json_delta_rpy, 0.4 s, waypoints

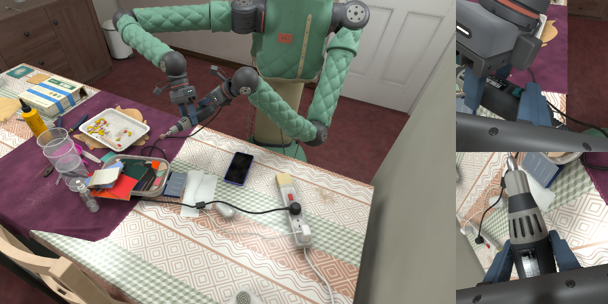R 663 -398 196, 46 31 -83, -52 -67 -53, 49. L 594 -365 233, -18 -77 -61, -93 33 -15, 0. Camera 1434 -178 847, -69 -7 -72, -11 99 0

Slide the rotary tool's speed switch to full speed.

{"right": {"position": {"x": -0.1, "y": -0.6, "z": 1.5}, "rotation": {"roll": -0.2, "pitch": 0.0, "yaw": 0.0}, "grip": 0.36}, "left": {"position": {"x": 7.0, "y": -5.2, "z": 0.3}, "rotation": {"roll": 0.4, "pitch": -0.1, "yaw": 0.2}}}
